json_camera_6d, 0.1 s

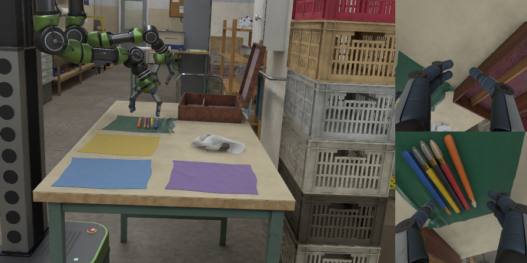R -227 -90 1857, -11 91 39, -96 -20 18, 97, tips 0 -57 146, 12 57 147, -12 57 147. L -173 -246 2104, -5 97 23, 86 -7 51, 30, tips 0 24 146, 12 -23 147, -12 -23 147. Base. Camera 1286, 5 -97 -25
{"right": {"position": [-0.227, -0.090, 1.857], "rotation": [-0.241, 0.358, -0.902, -0.964, -0.197, 0.179], "gripper": 0.097, "thumb": [0.000, -0.057, 0.146], "index": [0.012, 0.057, 0.147], "middle": [-0.012, 0.057, 0.147]}, "left": {"position": [-0.173, -0.246, 2.104], "rotation": [-0.516, -0.226, 0.826, 0.855, -0.075, 0.513], "gripper": 0.030, "thumb": [0.000, 0.024, 0.146], "index": [0.012, -0.023, 0.147], "middle": [-0.012, -0.023, 0.147]}, "base": [0.000, 0.000, 0.000]}

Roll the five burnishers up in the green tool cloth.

{"right": {"position": [-0.219, -0.086, 1.847], "rotation": [-0.106, 0.312, -0.944, -0.990, -0.119, 0.071], "gripper": 0.102, "thumb": [0.000, -0.060, 0.145], "index": [0.012, 0.060, 0.146], "middle": [-0.012, 0.060, 0.146]}, "left": {"position": [-0.166, -0.234, 2.070], "rotation": [-0.423, -0.234, 0.875, 0.904, -0.049, 0.425], "gripper": 0.030, "thumb": [0.000, 0.024, 0.146], "index": [0.012, -0.023, 0.147], "middle": [-0.012, -0.023, 0.147]}, "base": [0.000, 0.000, 0.000]}
